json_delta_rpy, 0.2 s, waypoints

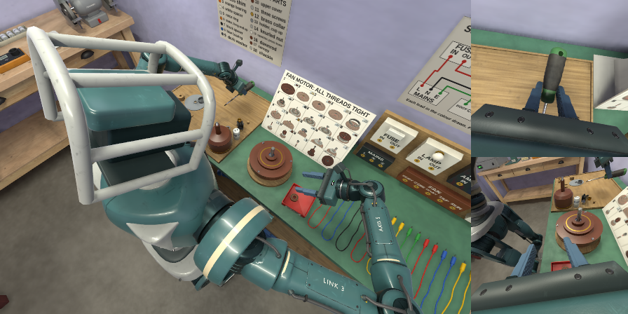R 373 -224 216, -19 83 -52, 97 23 1, 55. L 655 306 116, 51 -6 -86, -10 -100 1, 28. Base. Camera -10 -288 928, 36 37 -85, 67 -74 -3

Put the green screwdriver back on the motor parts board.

{"right": {"position": {"x": 0.5, "y": -6.0, "z": -4.7}, "rotation": {"roll": 1.3, "pitch": 1.4, "yaw": -1.7}}, "left": {"position": {"x": 5.1, "y": 6.5, "z": -48.8}, "rotation": {"roll": 0.6, "pitch": 3.9, "yaw": 7.8}, "grip": 0.09}}
